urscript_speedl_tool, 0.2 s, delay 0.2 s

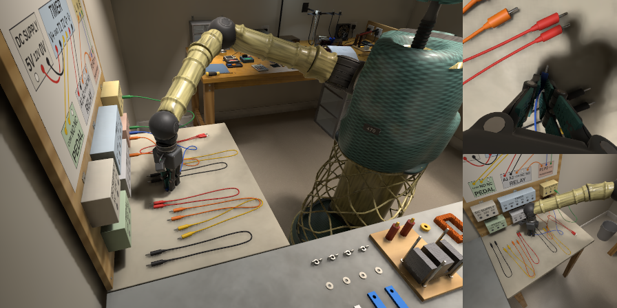R -192 659 695, -1 100 -1, -91 0 42, 10. Base. Camera 676, 2 61 80, 100 -3 0

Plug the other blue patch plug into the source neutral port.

speedl(in_tool([-0.089, 0.005, -0.128, -0.01, -0.01, 0.34]), a=5)
rq_move(254)
set_base([0.000, 0.000, 0.00])
